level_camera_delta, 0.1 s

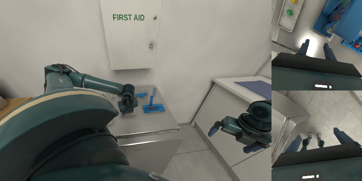R 396 404 191, 5 100 6, 84 -1 -55, 110. L -54 467 408, -8 97 22, 91 -2 40, 50. Base. Head 51 36. Camera 1410, 0 58 81, 100 0 0

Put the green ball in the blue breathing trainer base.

L444509499499497500500
